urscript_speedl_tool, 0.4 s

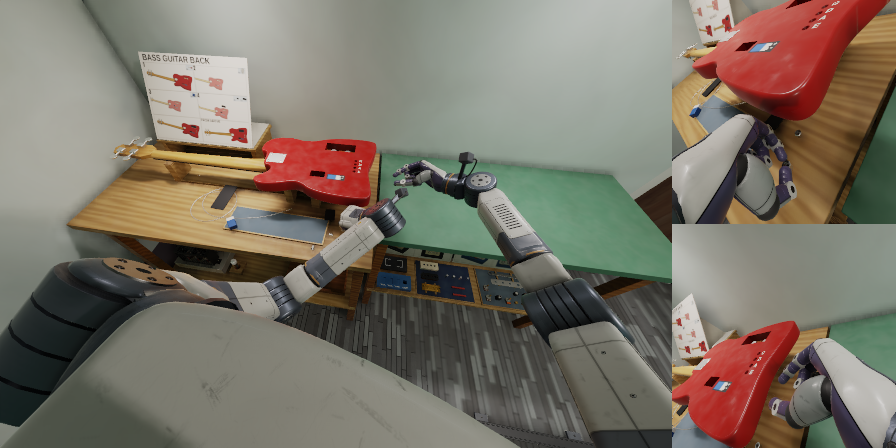R 192 472 532, -91 41 7, 8 0 100, 10, tips 15 29 125, 16 65 125, 6 44 74, -10 40 66, -21 39 59. L 69 595 433, 11 98 14, 74 2 -67, 1, tips 17 -34 106, 19 -56 109, 6 -45 67, -10 -41 59, -21 -41 54. Base. Head 26 53. Camera 1440, 0 80 60, 100 0 0

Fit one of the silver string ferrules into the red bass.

speedl(in_tool([0.000, 0.000, 0.000, 0.00, 0.00, 0.00]), a=5) # right
rq_move(228) # right
set_thumb([0.000, 0.000, 0.000]) # right
set_index([0.000, 0.000, 0.000]) # right
set_middle([0.000, 0.000, 0.000]) # right
set_ring([0.000, 0.000, 0.000]) # right
set_little([0.000, 0.000, 0.000]) # right
speedl(in_tool([0.016, -0.008, -0.108, 0.11, 0.45, 0.51]), a=5) # left
rq_move(255) # left
set_thumb([0.000, 0.000, 0.000]) # left
set_index([0.000, 0.000, 0.000]) # left
set_middle([0.000, 0.000, 0.000]) # left
set_ring([0.000, 0.000, 0.000]) # left
set_little([0.000, 0.000, 0.000]) # left
set_base([0.000, 0.000, 0.000])
set_head([0.00, 0.00])
